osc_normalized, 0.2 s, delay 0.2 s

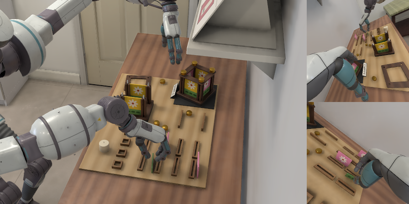R 846 30 66, 3 3 -100, 90 44 4, 16, tips 22 40 153, 34 76 155, 9 76 154. L 653 514 166, 0 -2 -100, -72 70 -1, 119, tips 21 14 152, 30 -130 154, 6 -130 154. Base. Camera 1351 -858 1114, -39 68 -62, 87 49 0

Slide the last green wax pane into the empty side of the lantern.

[0.000, 0.004, -0.031, 0.009, -0.012, -0.004, 0.73, 0.000, 0.000, 0.000, 0.000, 0.000, 0.000, 0.000, 0.000, 0.000, 0.000, 0.000, 0.000, 0.000, 0.000, 0.000, -1.00, 0.000, 0.000, 0.000, 0.000, 0.000, 0.000, 0.000, 0.000, 0.000, 0.000, 0.000, 0.000]
